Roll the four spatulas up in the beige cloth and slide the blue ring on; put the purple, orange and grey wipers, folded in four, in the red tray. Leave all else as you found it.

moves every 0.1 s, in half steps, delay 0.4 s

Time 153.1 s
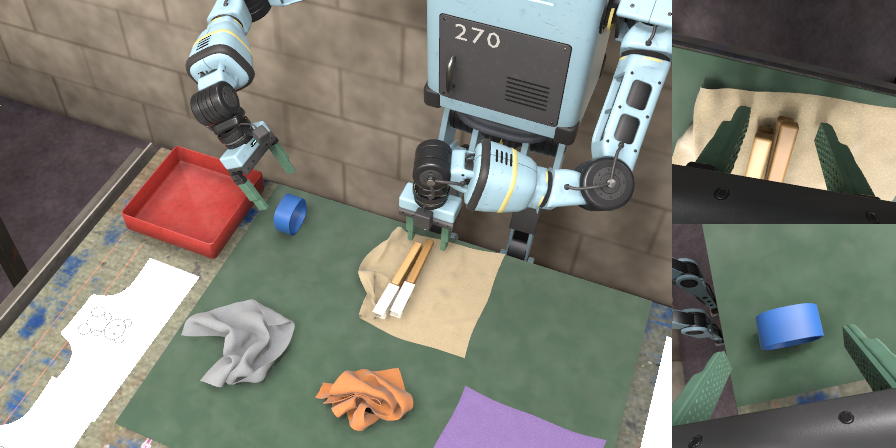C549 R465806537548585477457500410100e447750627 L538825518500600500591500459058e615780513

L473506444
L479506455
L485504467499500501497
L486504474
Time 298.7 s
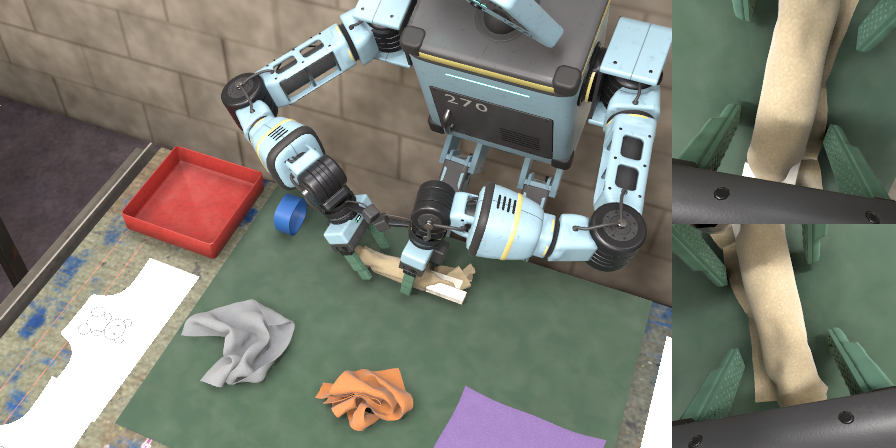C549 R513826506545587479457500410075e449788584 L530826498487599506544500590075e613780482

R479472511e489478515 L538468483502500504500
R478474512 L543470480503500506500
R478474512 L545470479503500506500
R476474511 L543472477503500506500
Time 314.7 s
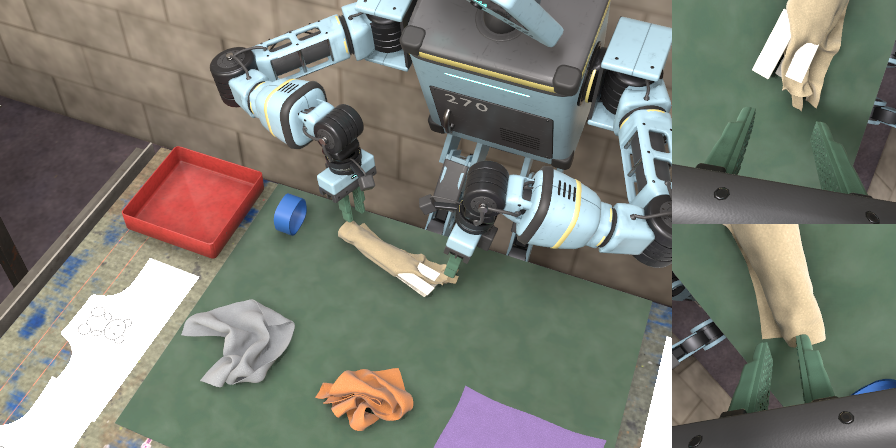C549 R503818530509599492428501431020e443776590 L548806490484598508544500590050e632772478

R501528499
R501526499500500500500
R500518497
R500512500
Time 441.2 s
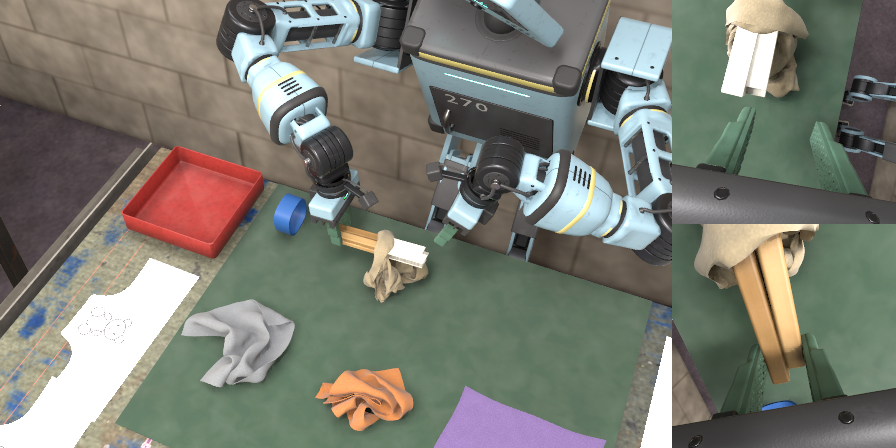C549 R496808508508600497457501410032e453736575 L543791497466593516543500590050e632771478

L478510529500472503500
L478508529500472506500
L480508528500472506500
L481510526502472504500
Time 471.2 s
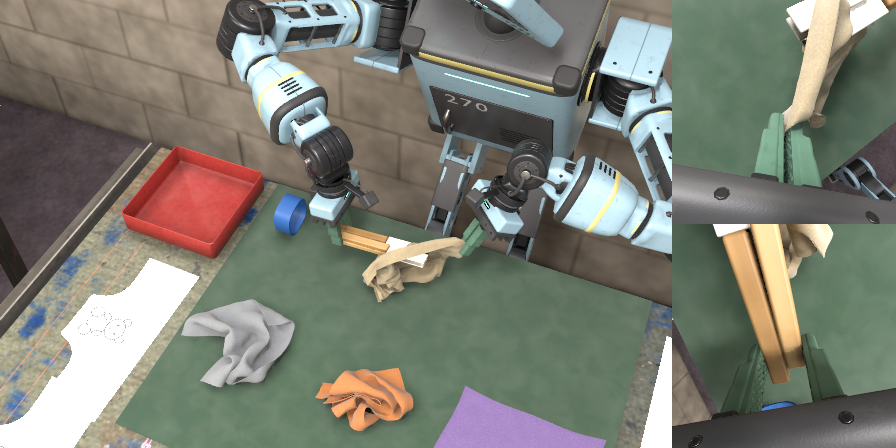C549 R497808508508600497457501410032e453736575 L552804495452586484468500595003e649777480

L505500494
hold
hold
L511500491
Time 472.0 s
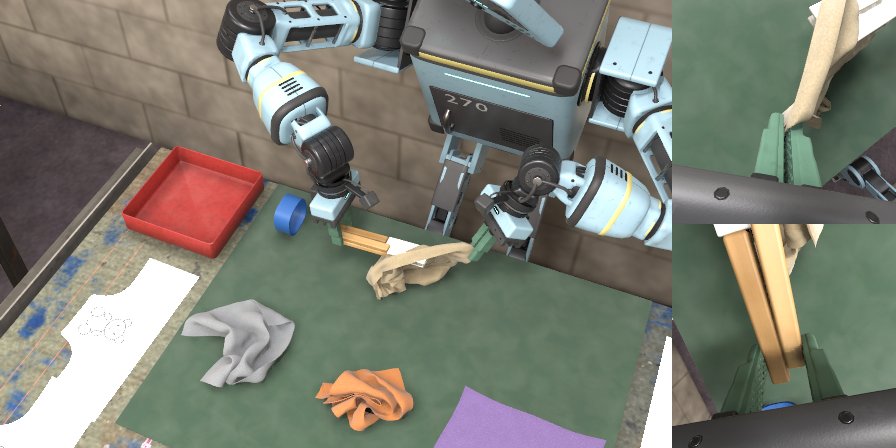C549 R497808508508600497457501410032e453736575 L556804491452586484468500595003e654777480

hold
hold
L500500500
L501500499
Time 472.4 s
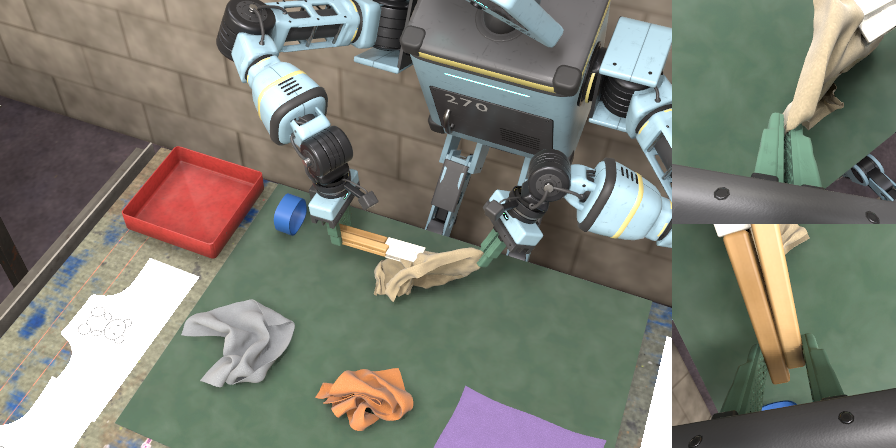C549 R496808508508600497457501410032e453736575 L559804488453587484467500594003e658776482

L507500496
L511498491
L512498490
L515498490
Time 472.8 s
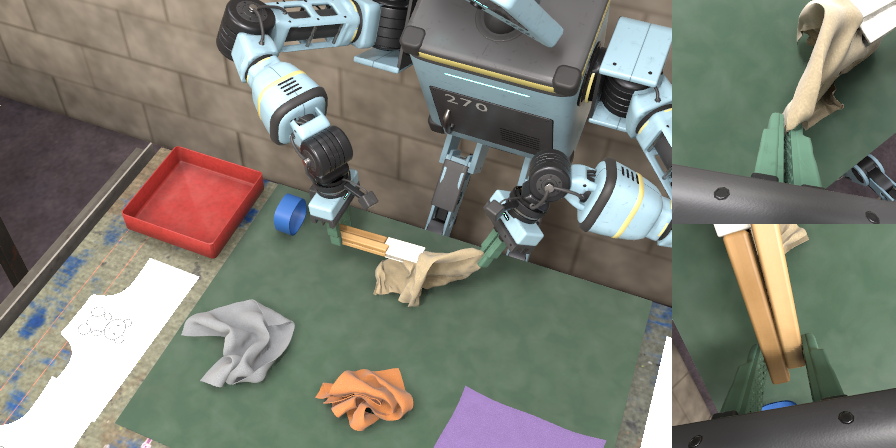C549 R496808508508600497457501410032e453736575 L559803488453587484467500594003e659776482

L517500488
L515500490
L510500493
hold
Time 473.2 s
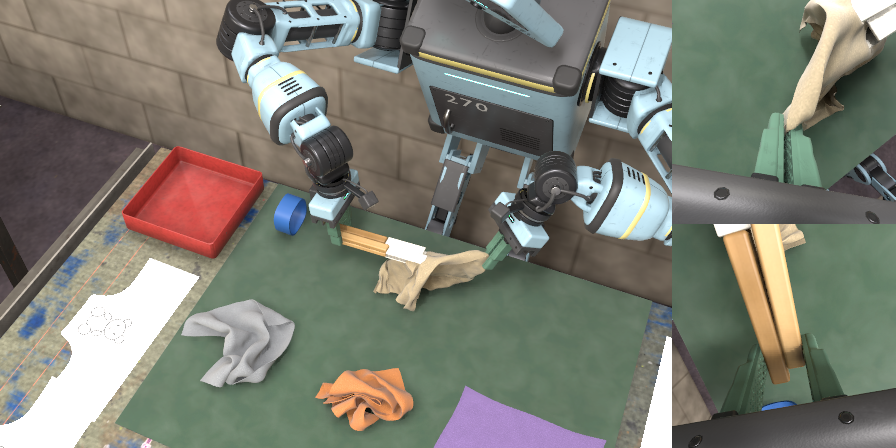C549 R496808508508600497457501410032e453736575 L561803486453587484467500594003e661776482

hold
hold
hold
hold
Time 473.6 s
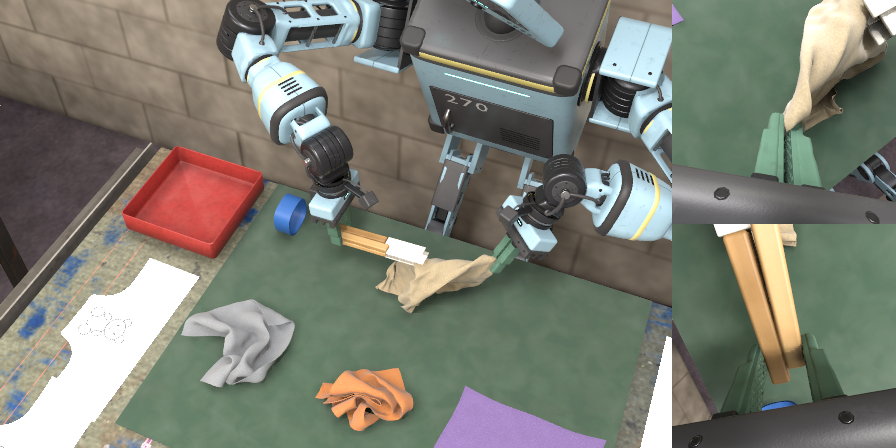C549 R496808508508600497457501410032e453736575 L564803484453587484467500594003e665776484

hold
hold
hold
hold
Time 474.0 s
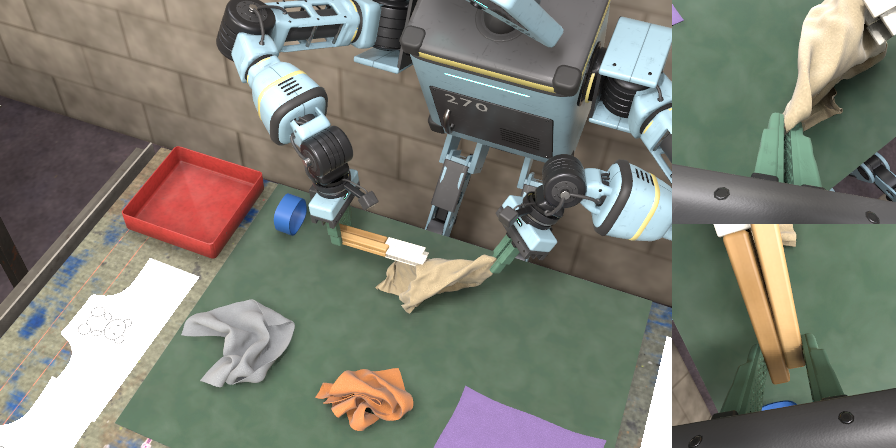C549 R496808508508600497457501410032e453736575 L564803484453587484467500594003e665776484

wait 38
R482494505500500503500 L498496496
R462490511e491492522 L497492494
R457490514501500501500 L497490494
R458490513501500501500 L496490493
R457490511502500504500 L497490492
R455492510 L496486493500502500500
R449504502 L490472496501510496500
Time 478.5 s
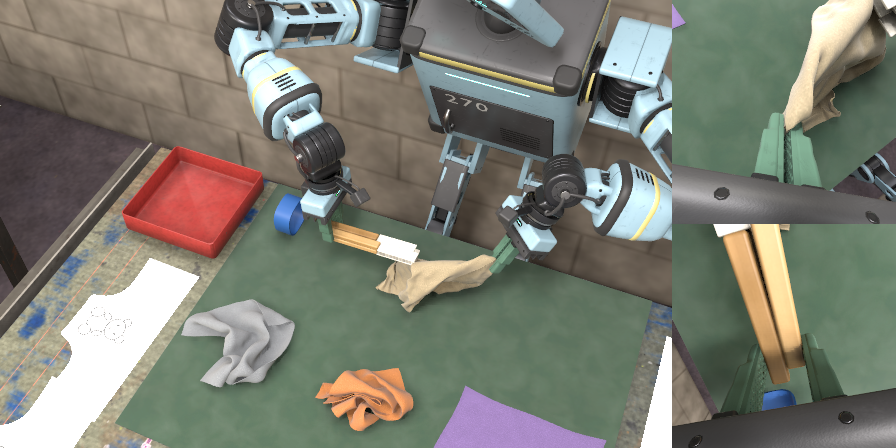C549 R491806510507600497457500410032e452735578 L564802483453587484467500594003e664775483

R440516494501502501500e492510512 L483454498501518490500
R439522489e496510504 L482446499501522490500e460462484
R437522488500500503500 L482446499501522490500e458460486
R437520491 L482444499502522489500
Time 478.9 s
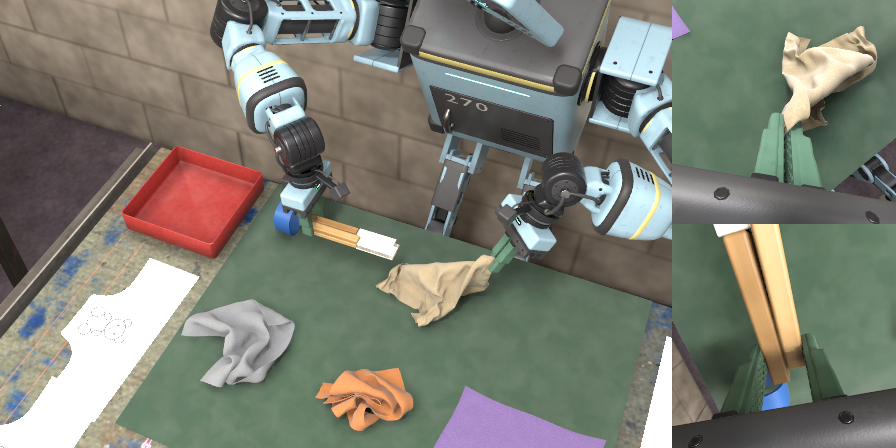C549 R483805512505600498457500410032e449736583 L563800482453587484468500595003e663774483

R437522491500500503500 L482446499502522489500
R436522489500500503500 L482444499502522489500
R440522491 L484446499501522490500
R456522497 L487454502500520492500
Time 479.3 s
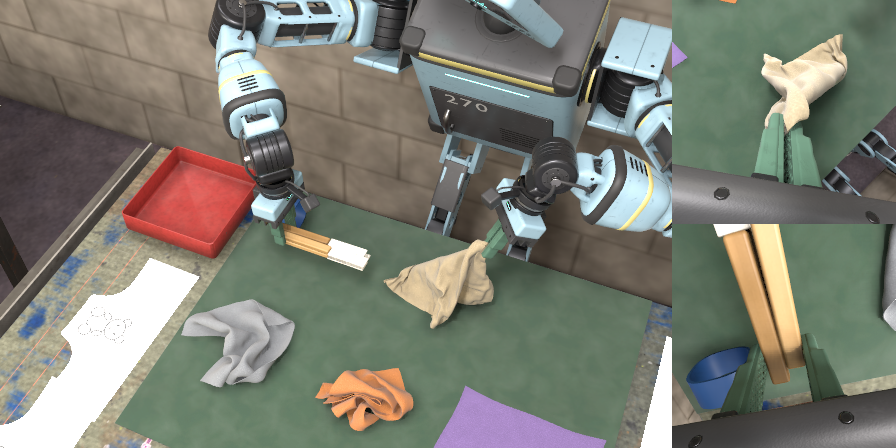C549 R467809510503600499457501410032e448739584 L559787481458591493485501599003e655767480

R473524505 L492464503498518493500
R479524508e497504503 L493468504500518494500
R479524508e497506503 L495468506500516494500
R480524506 L494466503498516496500e482472502
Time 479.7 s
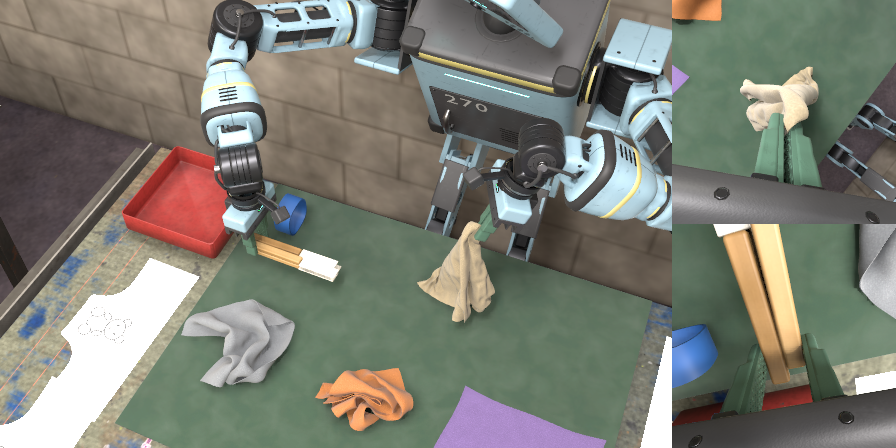C549 R454814508503600500457501410032e447743584 L555775481466594501502500600003e644759478

R479526508 L493468504500518494500e485460505
R478522506 L493466504500518494500e486454506
R480524506 L496470504500516494500e488460507
R490516505 L497482503e495472506
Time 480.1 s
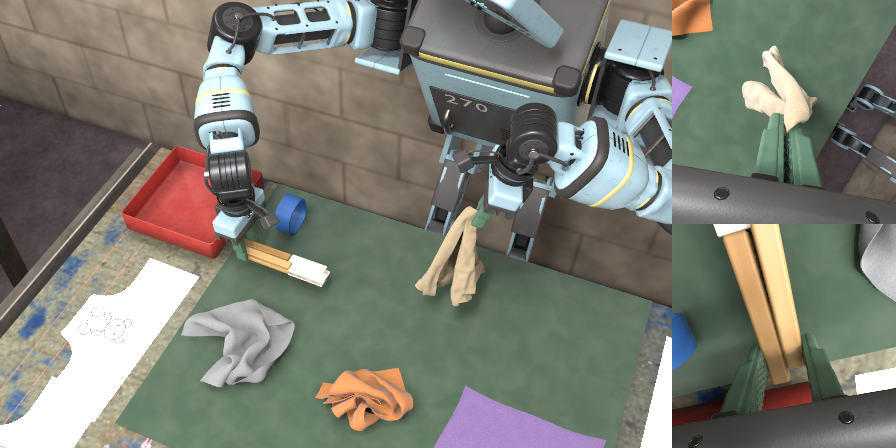C549 R449820510502600500457501410032e446745585 L554768483470595504515500599003e638754477

Le500488503
L501500499
hold
R500500500
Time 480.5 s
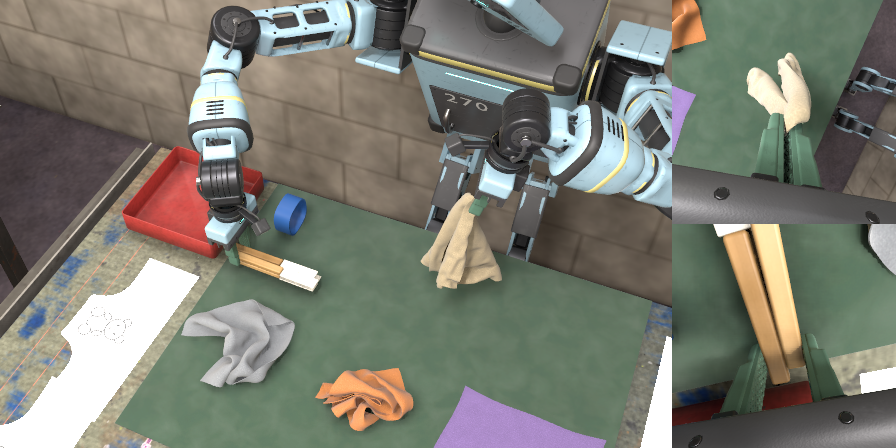C549 R445825511502600500457501410032e445748586 L553761484475597507527500596003e635746479

hold
hold
hold
hold
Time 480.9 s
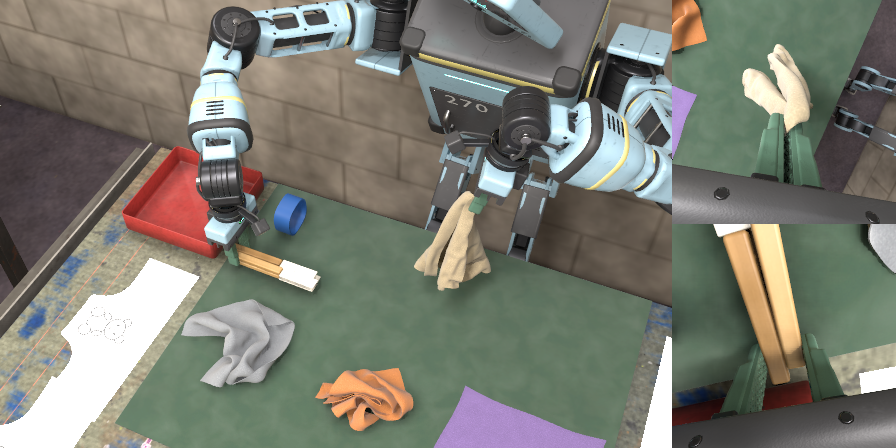C549 R445825511502600499457500410032e445749586 L553760484475597507527500596003e635744479

hold
hold
hold
hold
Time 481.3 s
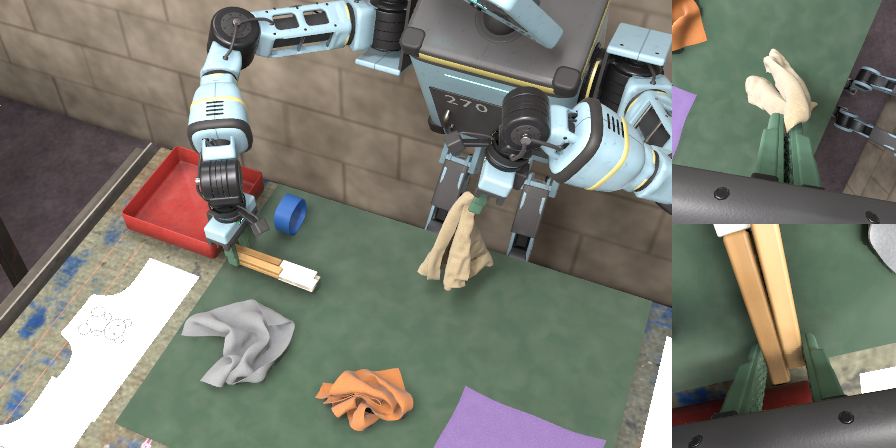C549 R445825511502600499457500410032e445749586 L553761484475597507527500596003e635744479

hold
hold
hold
hold
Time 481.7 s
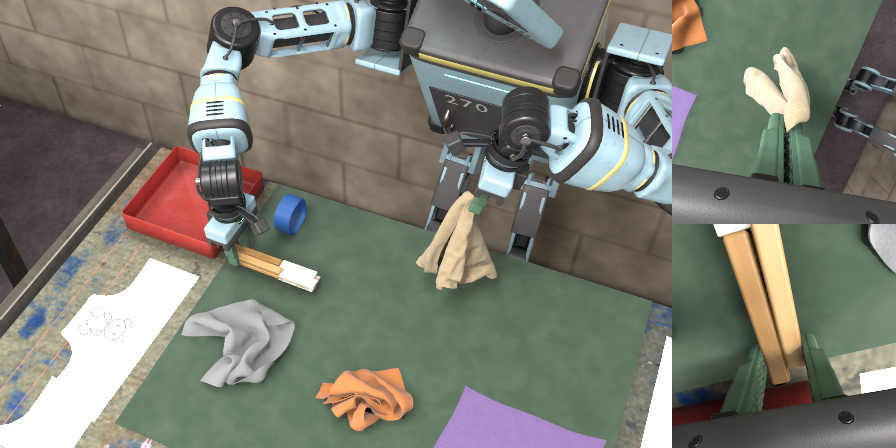C549 R445825511502600499457500410032e445749586 L553761484475597507527500596003e635744479

hold
hold
hold
hold
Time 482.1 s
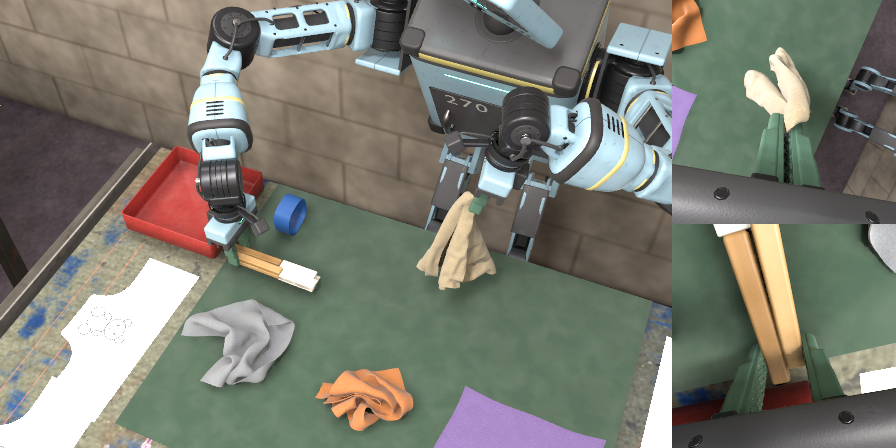C549 R445825511502600499457500410032e445749586 L553761484475597507527500596003e635744479

hold
hold
hold
hold
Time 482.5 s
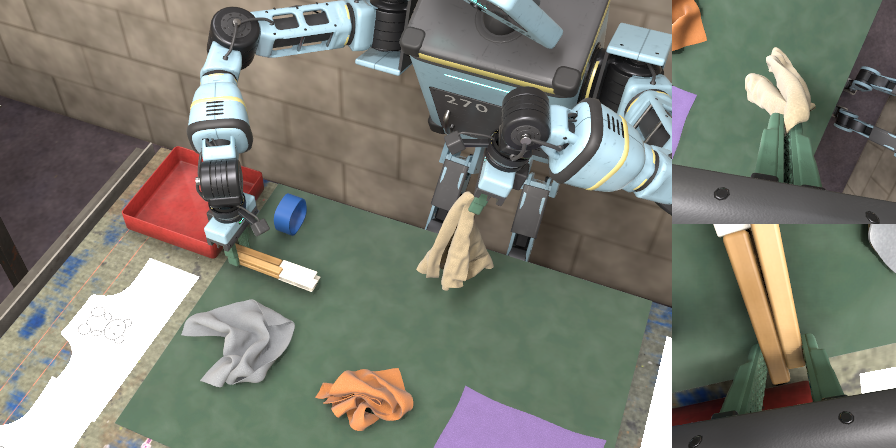C549 R445825511502600499457500410032e445749586 L553761484475597507527500596003e635744479

hold
hold
hold
hold
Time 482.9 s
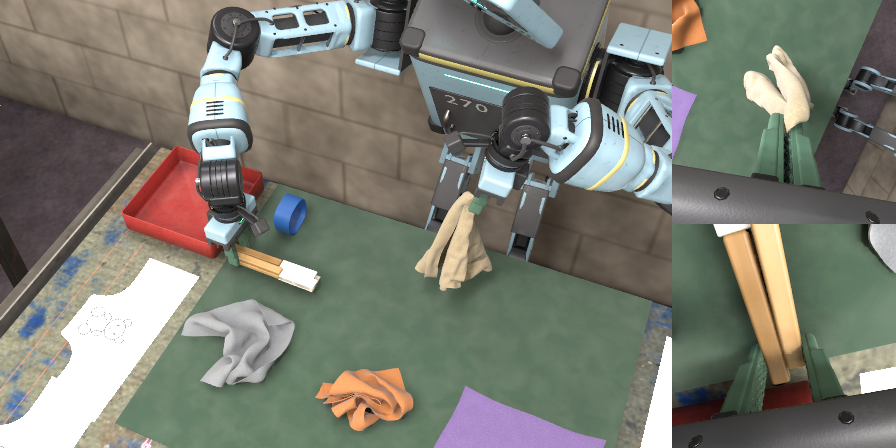C549 R445825511502600499457500410032e445749586 L553761484475597507527500596003e635744479

hold
hold
hold
hold
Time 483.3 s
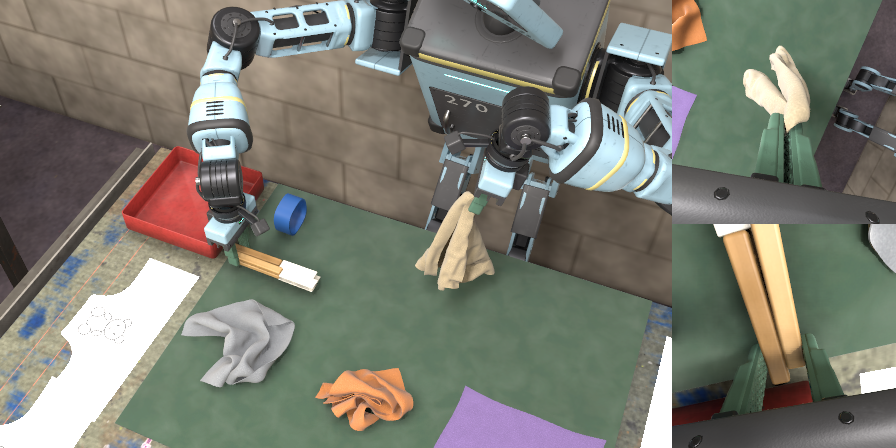C549 R445825511502600499457500410032e445749586 L553761484475597507527500596003e635744479

hold
hold
hold
hold
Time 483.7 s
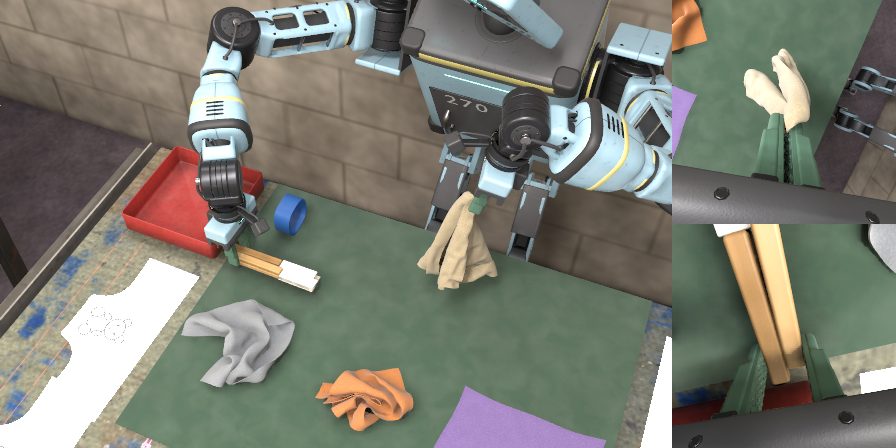C549 R445825511502600499457500410032e445749586 L553761484475597507527500596003e635744479

hold
R500502500
R500506500
R500508500
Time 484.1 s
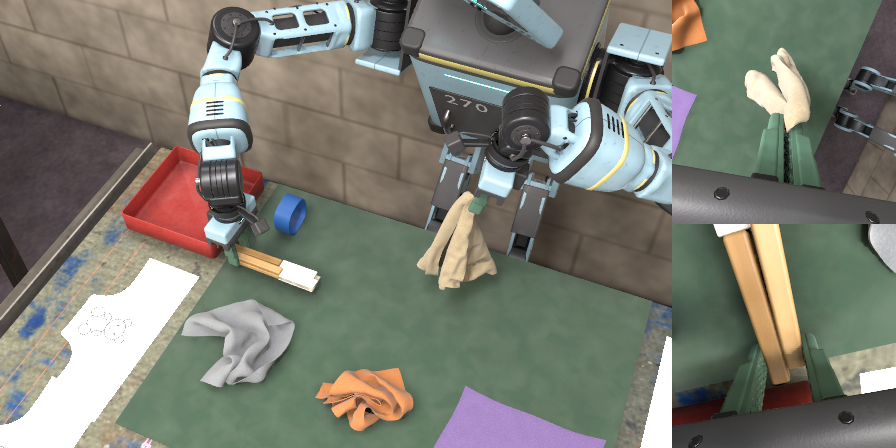C549 R445825511502600499457500410032e445749586 L553761484475597507527500596003e635744479

R500508500
R500508500
R500508500
hold
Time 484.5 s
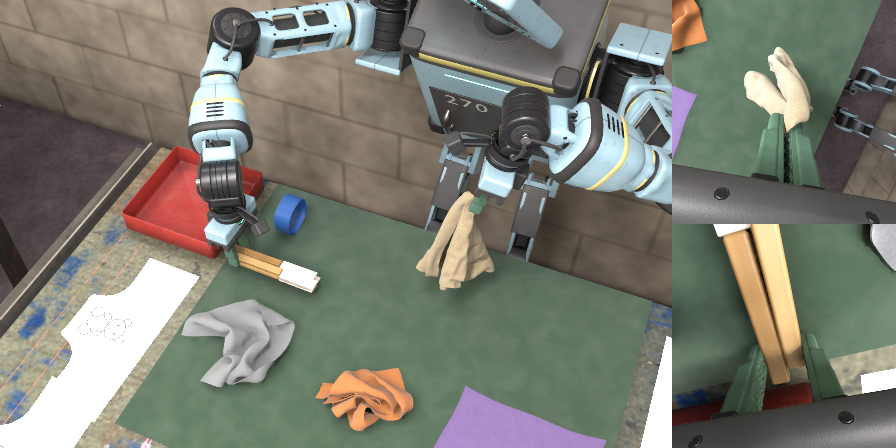C549 R445826511502600500457501410032e445749586 L553761484475597507527500596003e635744479

hold
R500504500500500500500
hold
hold
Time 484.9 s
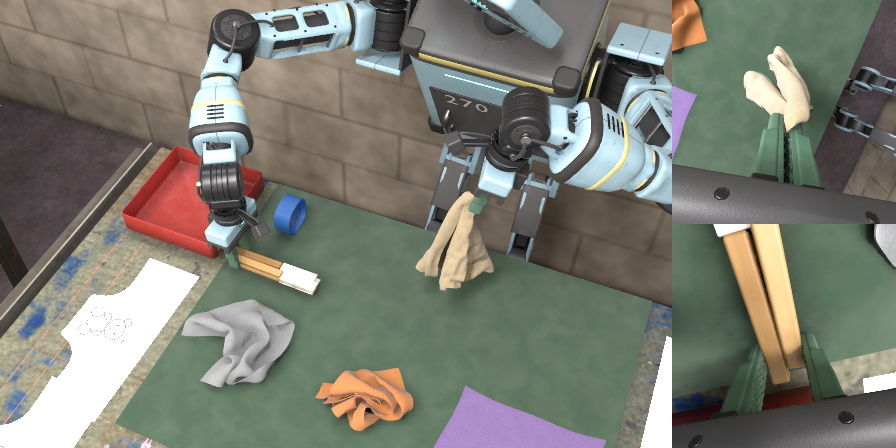C549 R445827511502600499457500410032e445750586 L553761484475597507527500596003e635744479

hold
hold
hold
hold
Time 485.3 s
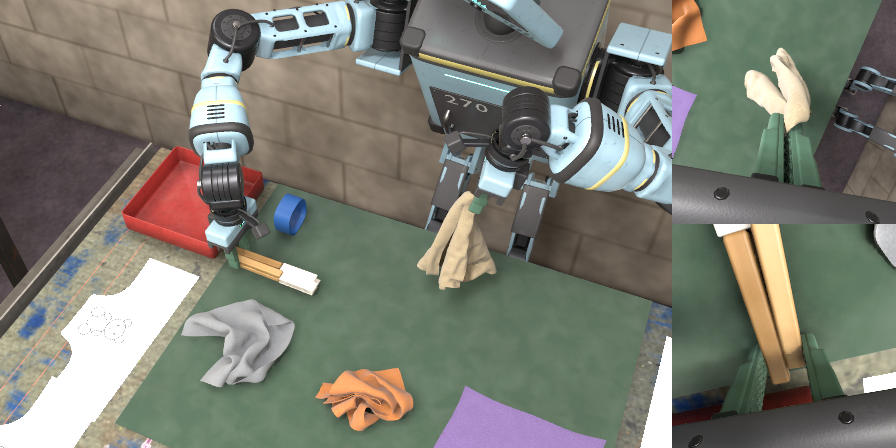C549 R445828511502600499457500410032e445750586 L553761484475597507527500596003e635744479

hold
hold
hold
hold
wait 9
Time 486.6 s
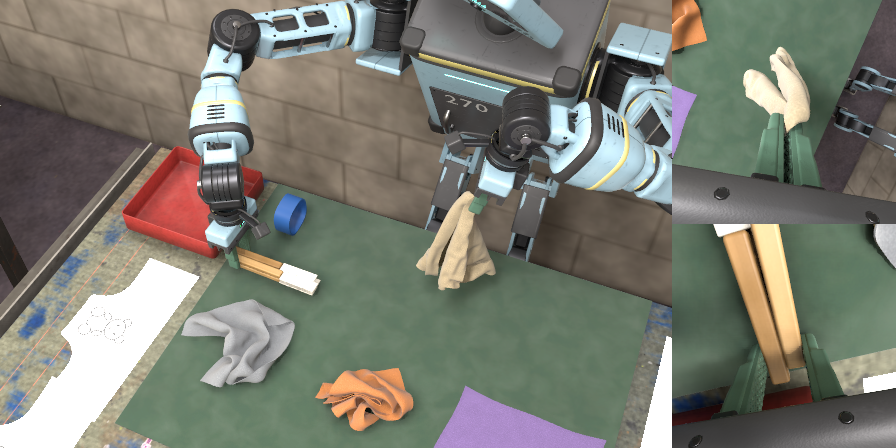C549 R445828511502600499457500410032e445750586 L553761484475597507527500596003e635744479

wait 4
R500500500500500500514
R500498500500500500503
hold
hold
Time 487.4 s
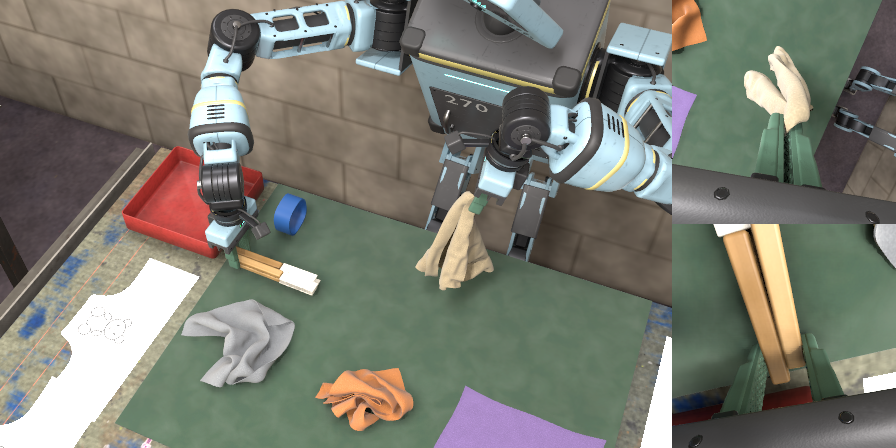C549 R445828511502600499457500410032e445750586 L553761484475597507527500596003e635744479

hold
hold
hold
R500500500500500500508
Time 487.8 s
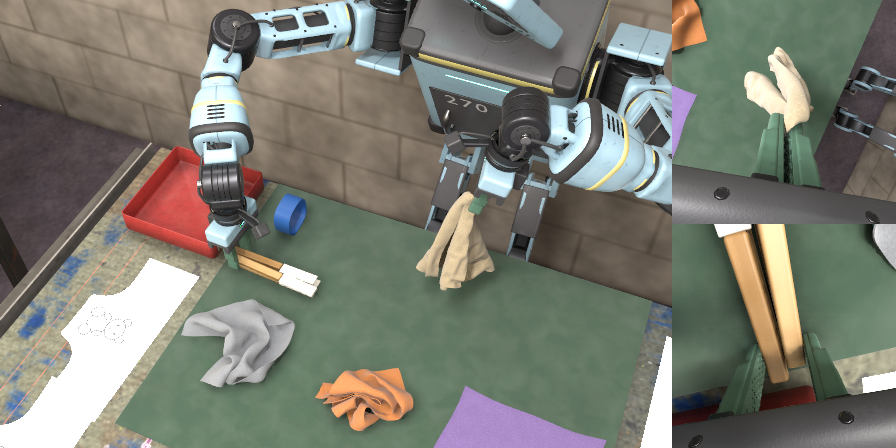C549 R445827511502600499457500410035e445750586 L553761484475597507527500596003e635744479

hold
hold
hold
R500500500500500500506
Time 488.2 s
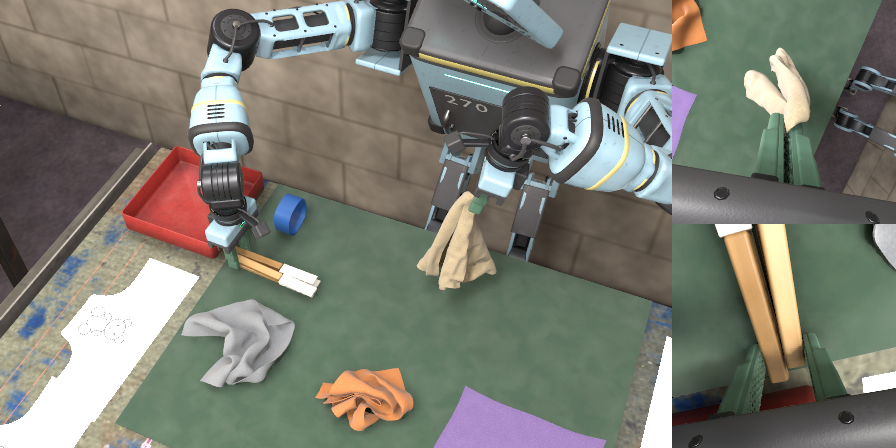C549 R445827511502600499457500410035e445750586 L553761484475597507527500596003e635744479

hold
R500498500
R500480500
R500458500
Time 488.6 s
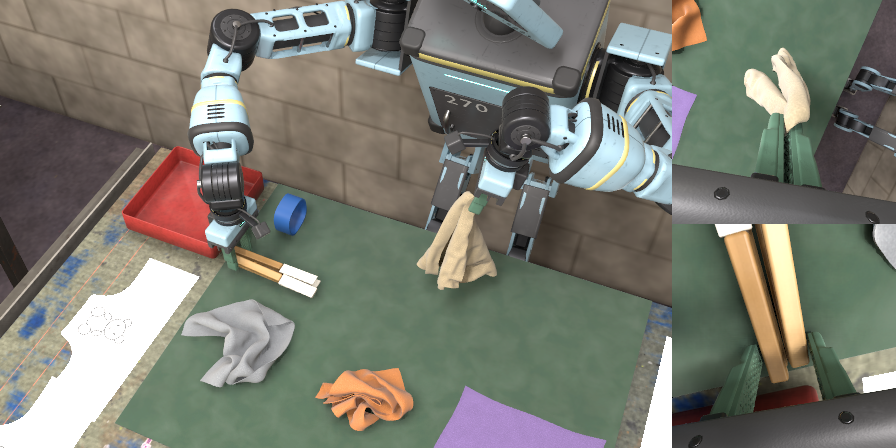C549 R445827511502600499457500410043e445750586 L553761484475597507527500596003e635744479

R500450500
R504448501500500497500
R525440499495500487500e499476518
R547428497491500480500e498474523
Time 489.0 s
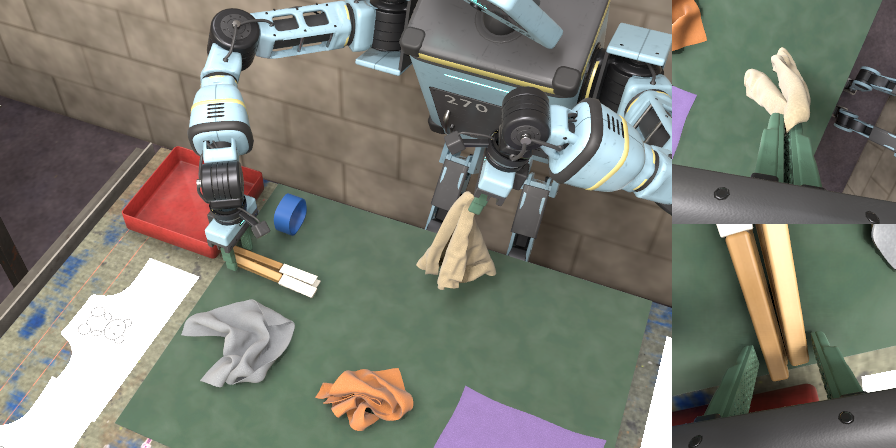C549 R445826511502600499457500410049e445749586 L553761483475597507527500596003e635744479

R555420497488500475500e497478527
R557422498489500473500
R557422498488500475500
R558422497486500474500
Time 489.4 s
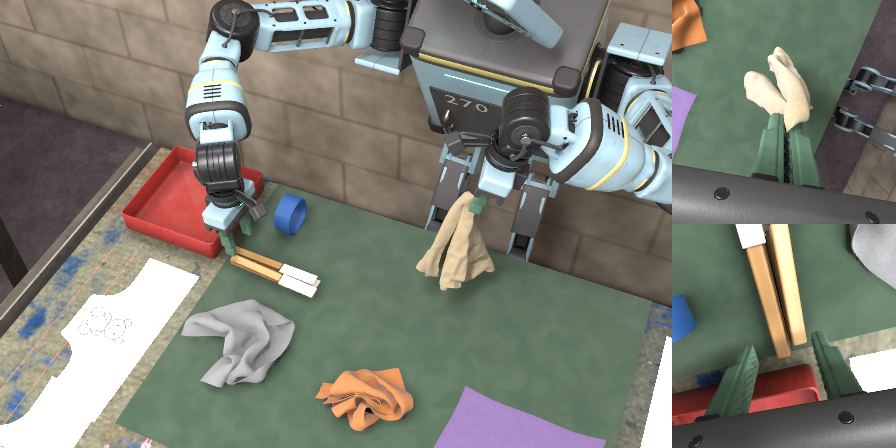C549 R447813511506600498457500410049e445745589 L553761483475597507527500596003e635744479

R565432495488500472500
R575442493488500472500e499494510
R579446492488500472500e500490511
R579444492486500471500
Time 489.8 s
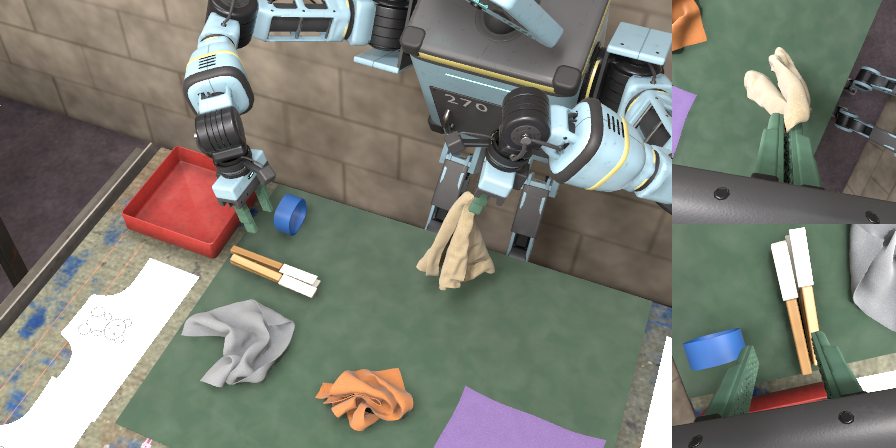C549 R460796511524596488457500410049e444741594 L553761484475597507527500596003e635744479

R578446493486500471500
R578444493486500474500
R578444493486500474500
R573448495488500472500e500500500
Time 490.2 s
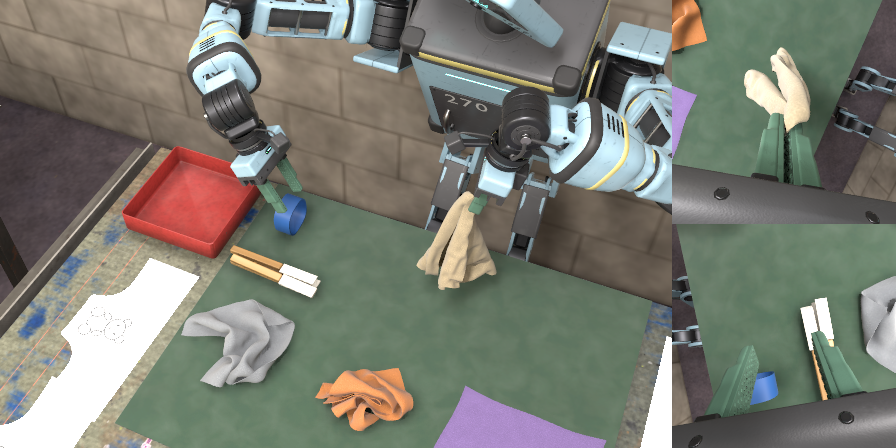C549 R476782509543588479457500410049e443739598 L553761483475597507527500596003e635744479

R544468497492500482500
R513490498
hold
hold
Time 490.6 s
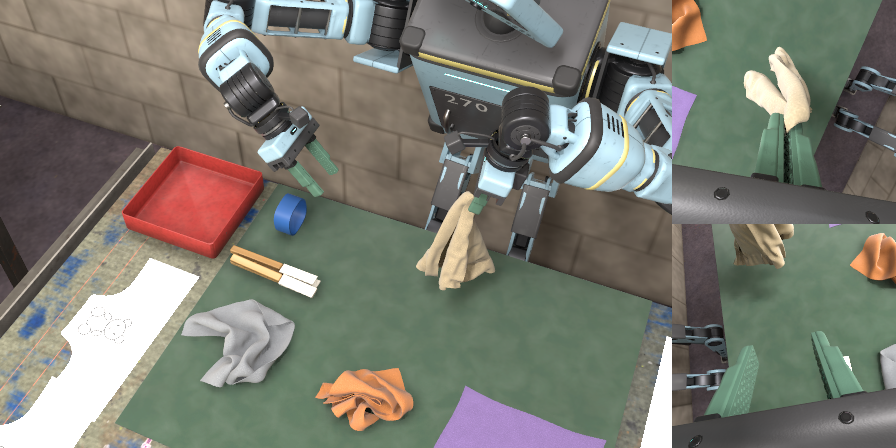C549 R493770508560575471457500410049e443740598 L553761484475597507527500596003e635744479

hold
hold
hold
hold
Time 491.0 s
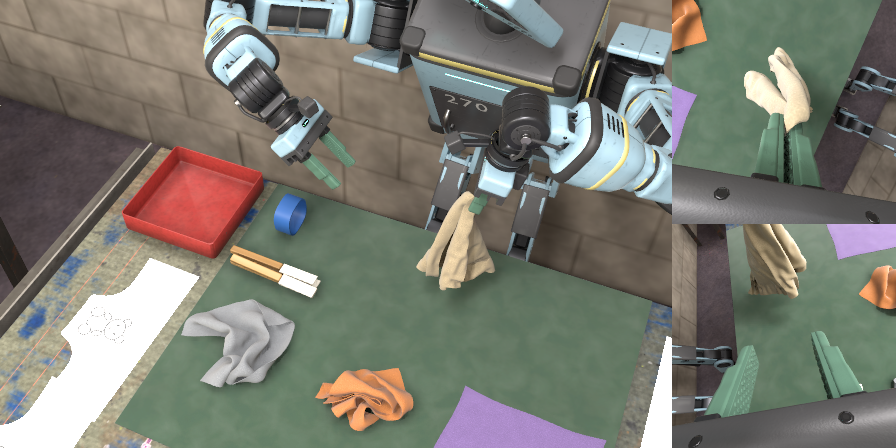C549 R499766507566568468457500410049e443740599 L553761484475597507527500596003e635744479

R497506500498500496500 L496494499500488500500
R496512499496502493497 L493488496499474499500
R494514500494504492500 L490486496499468499500
R494514500495504490500 L490486496500470500500
R494514497495502490500 L490484496499470501500
R496516496494502492500 L491486495499470501500
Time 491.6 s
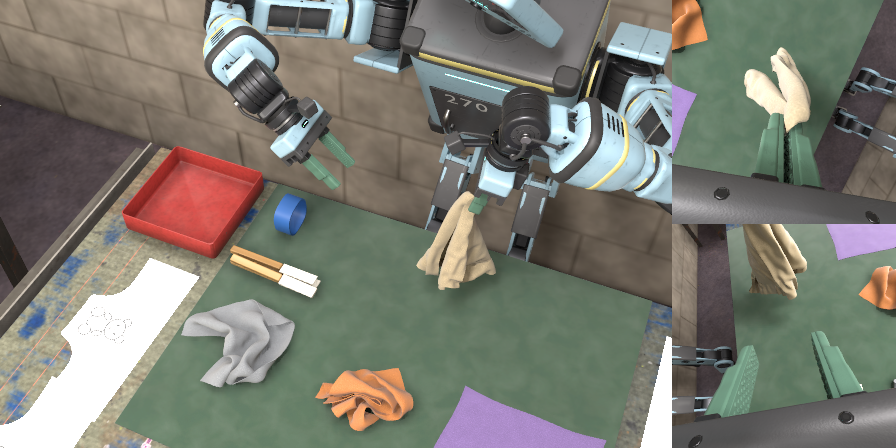C549 R499766507567568468457500410049e443741599 L552760483475597507523499597003e635743479

R494514497494504492500 L493486496500470500500
R494516500495504490497 L491486497500468500500
R494514500495502490500 L491486497500468500500
R494514500495502490500 L491486495500470500500
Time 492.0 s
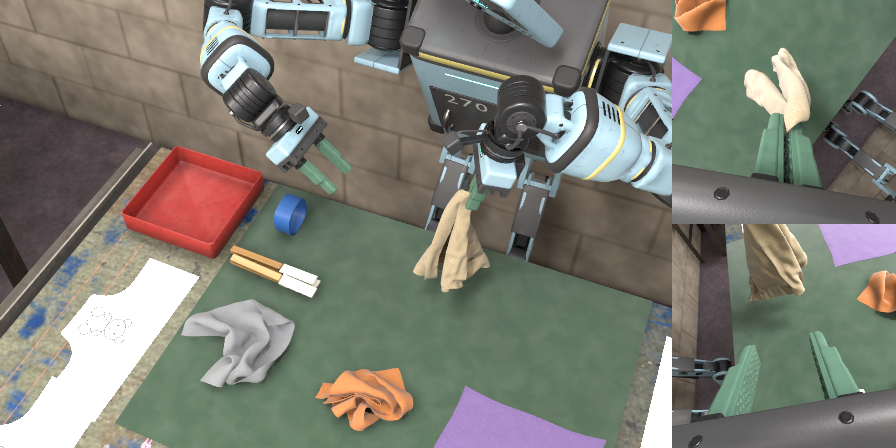C549 R497769507570561464455500411046e441745602 L550757482474597500500500600003e633740480

R494514497494504492500 L491486495500470500500
R494514497496504493500 L493486496500468500500
R493514499497502492500 L493486496499468499500
R494516500495502490497 L493486496499470499500e488476510
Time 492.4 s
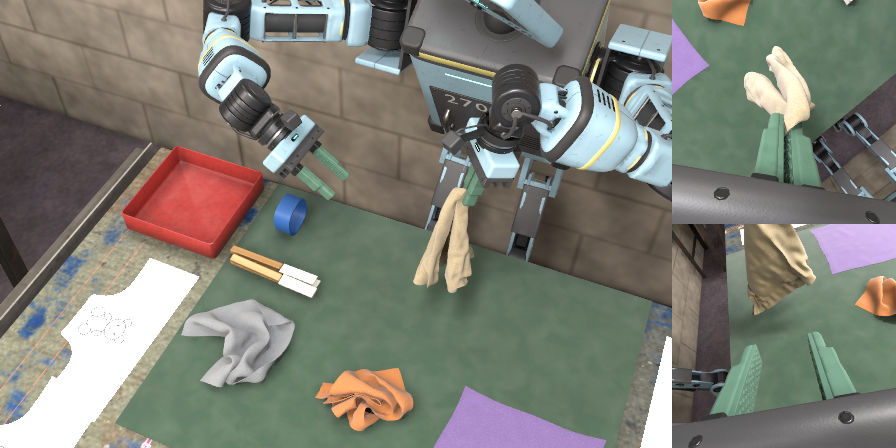C549 R496773507574555460453500412043e440749604 L548754482475597494476500597003e631737481

R493516499494504492500 L491486497500470500500e495466514
R496514499494504492500 L491484497500470500500e498462517
R501512496495502490500 L494484497500470500500e492470514
R505512494495502490500e499524501 L496484496500468500500e489478512
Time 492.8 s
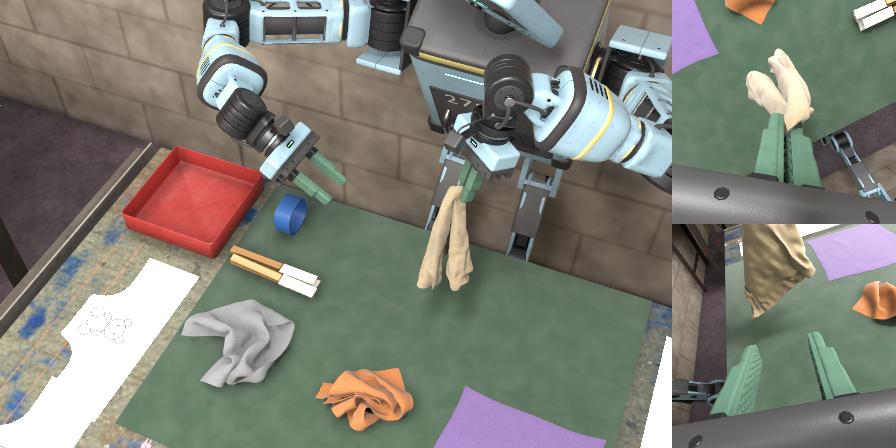C549 R495776506576549457451500413043e439753606 L547751481477597488453500588003e628733483

R505512491496504493500e499526501 L496484496499468501500
R505512494496504493500e499524504 L496484499499470501500
R507512493494502492500e500524500 L496482499500470500500
R507512493494502492500e500522500 L494482500500470500500
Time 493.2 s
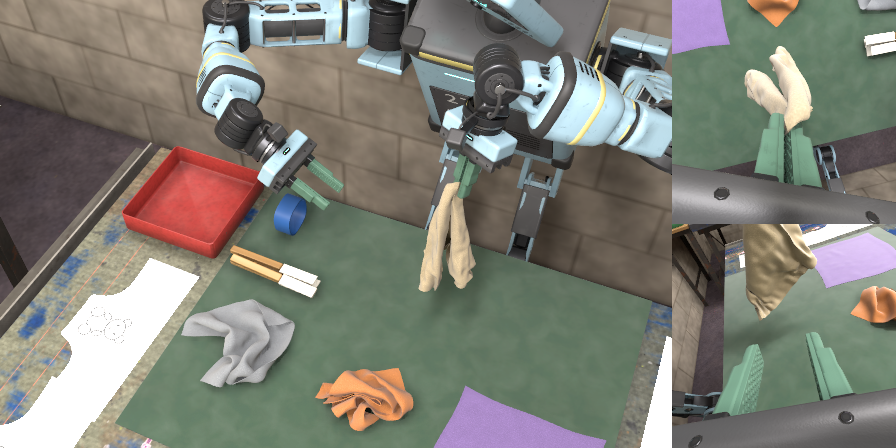C549 R494779506578541453449500414040e439757608 L545747480481597483434500575003e626726486

R507512493494502492500e500522503 L496484499499470499500
R505512494494504492500e501524499 L496484499499468499500
R507510493496504493500e501522499 L494482500500470500500
R507514493496504493500e501526501 L496484499500470500500
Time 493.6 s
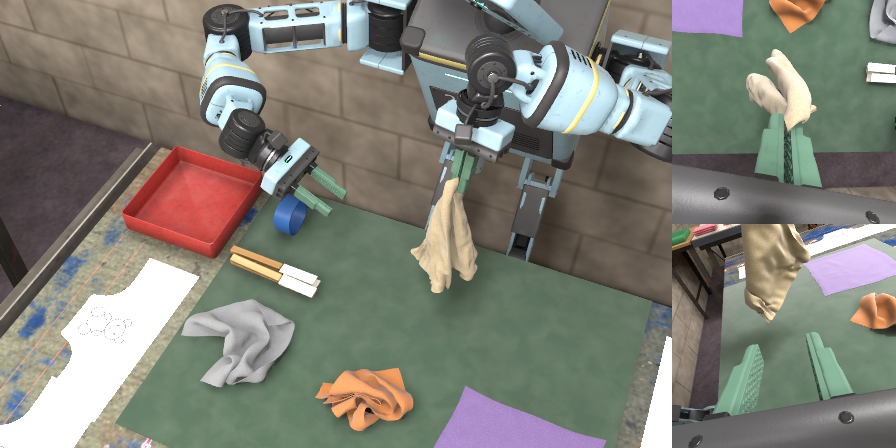C549 R496782504579535450447500415040e439763608 L544744480485597479418499557003e623722488

R507512493494502492500e503526497 L496482499500470500500
R504512493494502492500e503526500 L496482499500468500500
R504512493494504492500e503526500 L496484499499468499500
R507510493494504492500e504526498 L496484499499470499500
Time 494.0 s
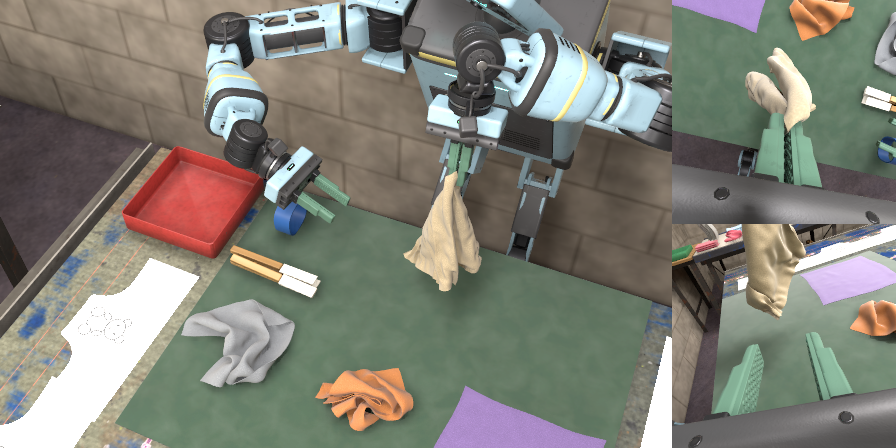C549 R497784503580528447445500417040e439768608 L543740480491597476407500536003e619718492

R508510494496502493500e504528498 L496482502500470500500
R505510494496502493500 L496482502499472501500
R503508497497502494500 L497492500499482501500
R501502499
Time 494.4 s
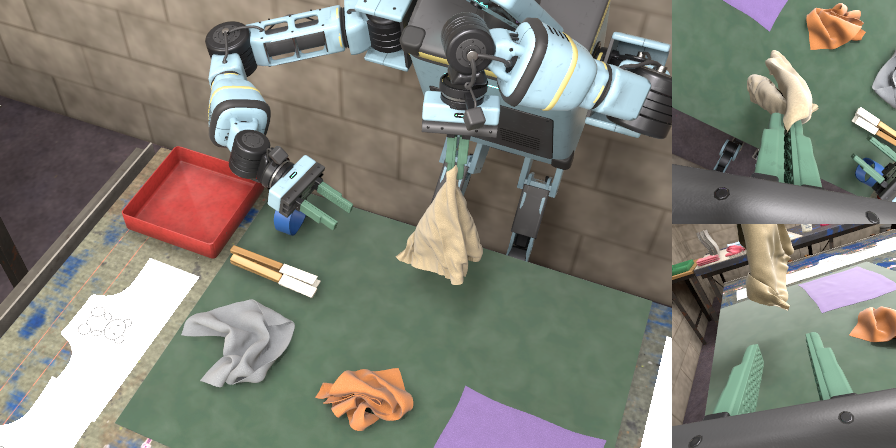C549 R499787501580520444443499418040e439773608 L542736479497597474401500512003e614715495

L501500499
hold
hold
hold
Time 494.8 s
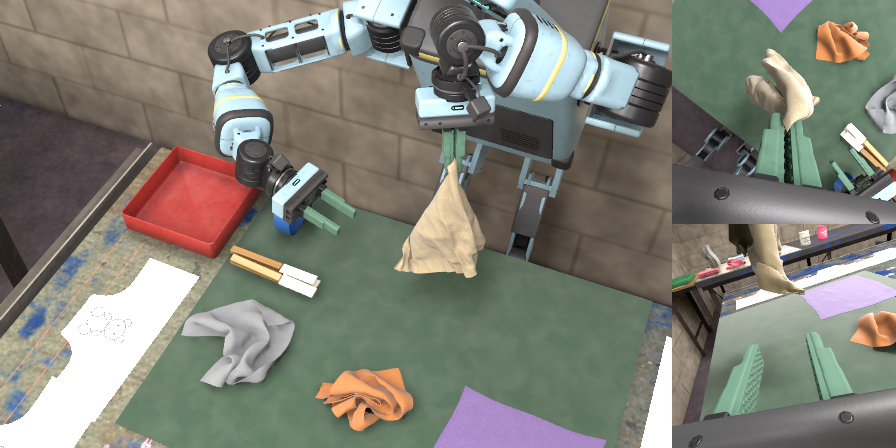C549 R500789500580514442442500419040e440778608 L541733479501597474400500493003e611712498

hold
hold
hold
hold
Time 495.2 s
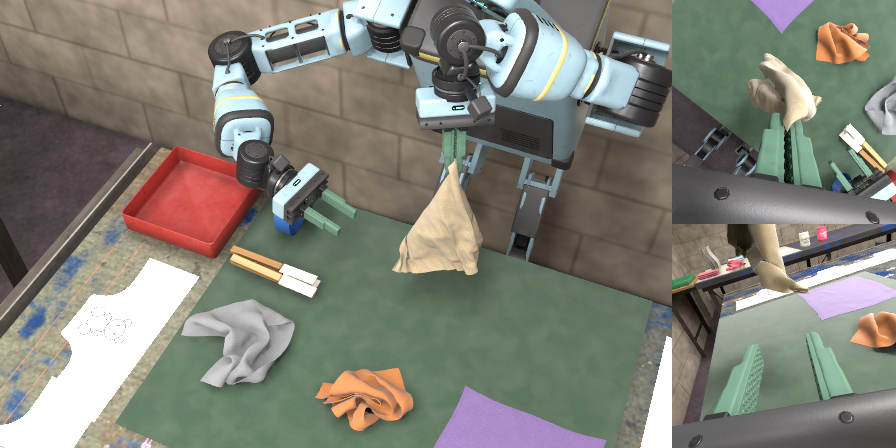C549 R500789500580514442442500419040e440778608 L541733479501597474400499493003e611712498

hold
hold
hold
hold
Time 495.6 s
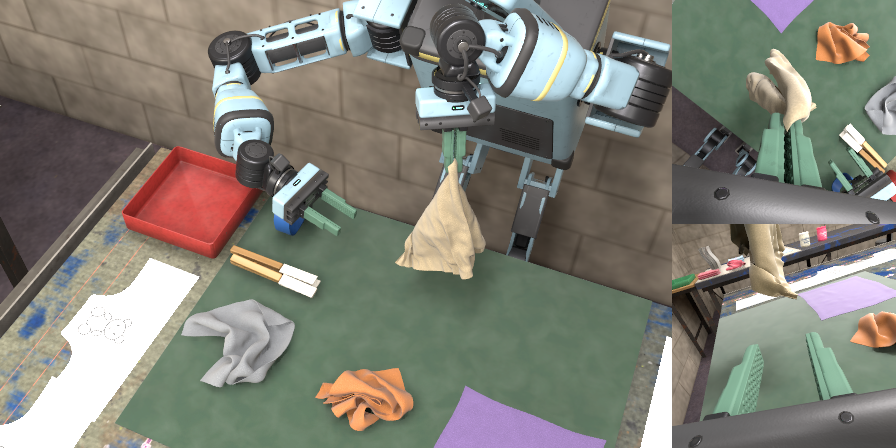C549 R500789500580514442442500419040e440778608 L541733479501597474400499493003e611713498

hold
hold
hold
hold
